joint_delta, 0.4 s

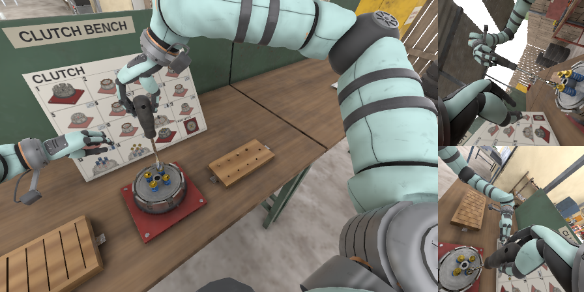R joints 104 64 -74 103 129 -68 19, 477 -72 315, 0 0 -100, 46 89 0, 23, tips 8 19 104, 22 55 105, 3 55 106. L joints 47 33 -24 90 122 -61 -53, 539 31 196, 32 -65 -69, 10 75 -65, 5, tips 13 -27 105, 13 -52 106, 6 -37 62. Torso joints 270. Base. Head -29 41. Camera 118 -41 549, 60 -37 -71, -48 -87 5

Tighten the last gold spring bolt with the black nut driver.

R512505484518461514559484t511533488i495484494m501483493 L501500500499500500500501t500500500i500500500m500500500 B500500500
